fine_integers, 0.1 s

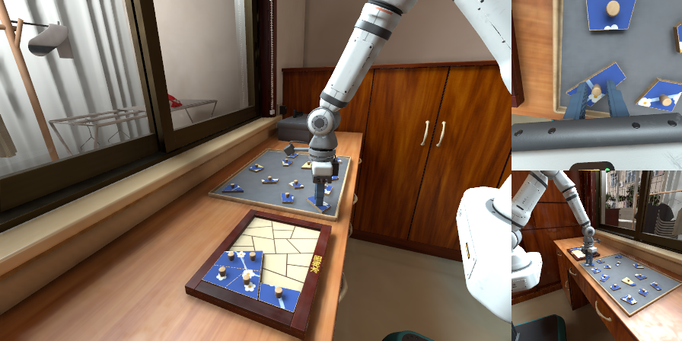R 491 24 29, -1 0 -100, 42 -91 0, 26. Camera 289 633 369, 53 -76 -37, -83 -56 -3
49075,2436,2860,-30662,-6694,135,2631

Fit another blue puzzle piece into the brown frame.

49089,2438,2837,-30662,-6694,133,31
